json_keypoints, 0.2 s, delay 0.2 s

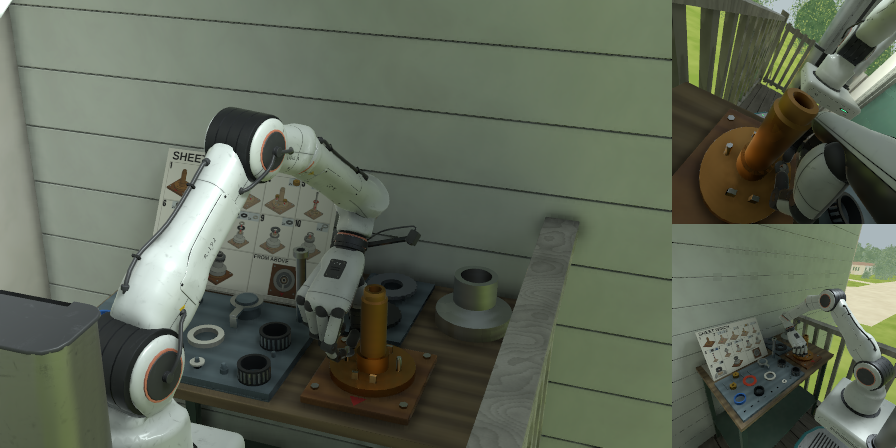R 530 -154 45, -3 -8 -100, -98 19 1, 8, tips 24 45 154, 25 86 157, 9 63 92, -15 60 82, -31 59 74. Base. Camera -803 -580 952, 86 29 -42, 32 -95 1
{"arm": {"points": [533.2, -144.4, 164.3, 543.5, -156.6, 44.5, 515.8, -151.3, 44.9], "thumb": [24.4, 45.2, 154.4], "index": [25.3, 85.9, 156.7], "middle": [9.3, 63.3, 91.5], "ring": [-14.5, 59.8, 81.9], "little": [-30.9, 58.8, 74.2]}, "base": [0.0, 0.0, 0.000]}

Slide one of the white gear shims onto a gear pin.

{"arm": {"points": [533.1, -144.2, 153.6, 539.5, -155.7, 33.9, 519.8, -151.9, 34.1], "thumb": [25.1, 48.5, 153.3], "index": [26.0, 81.6, 154.7], "middle": [9.3, 62.5, 92.1], "ring": [-14.8, 60.1, 81.8], "little": [-30.4, 58.8, 74.0]}, "base": [-0.1, 0.0, 0.000]}
